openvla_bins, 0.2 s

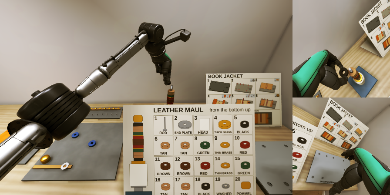R 448 87 268, 1 87 49, 33 -46 82, 96, tips 15 -12 123, 21 106 124, 4 106 125, -13 107 122, -28 104 102. L 98 -77 515, 16 89 42, -36 45 -82, 14, tips 15 -26 124, 15 -65 125, 7 -45 63, -10 -43 56, -22 -42 51. Base. Camera 463, -1 -87 -49

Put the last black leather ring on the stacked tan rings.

128 128 128 128 128 128 255 128 128 128 128 128 128 128 128 128 128 128 128 128 128 128 128 128 128 128 128 128 1 127 130 129 128 126 129 128 128 128 128 128 128 128 128 128 128 128 128
